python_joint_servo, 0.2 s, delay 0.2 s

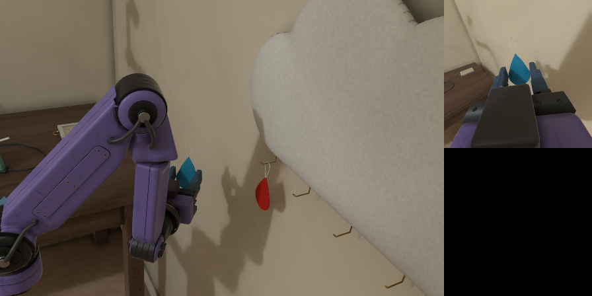R joints 57 -47 38 146 -60 -93 -8, 419 18 317, 65 76 2, 76 -64 8, 47. Camera 106 -676 847, 43 75 -51, 89 -45 8
arm.servo_j([0.992, -0.823, 0.663, 2.544, -1.040, -1.622, -0.132])
arm.gripper.move(0.047)

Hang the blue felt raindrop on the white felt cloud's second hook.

arm.servo_j([0.964, -0.440, 0.663, 2.530, -1.223, -1.762, -0.074])
arm.gripper.move(0.045)
